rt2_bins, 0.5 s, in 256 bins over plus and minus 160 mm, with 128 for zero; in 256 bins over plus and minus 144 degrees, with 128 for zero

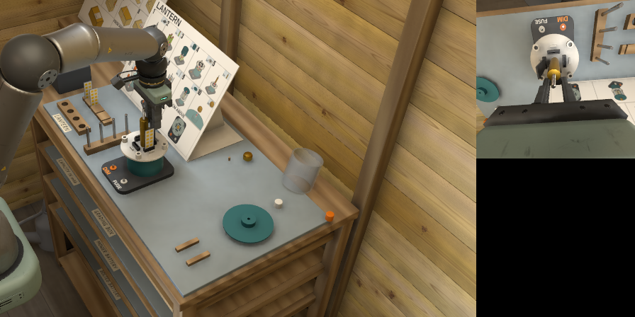R 513 69 164, 1 0 -100, 0 100 0, 23. Camera -62 -975 1100, 48 58 -66, 81 -58 8

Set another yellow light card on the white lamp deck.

0 128 128 128 128 128 128 172
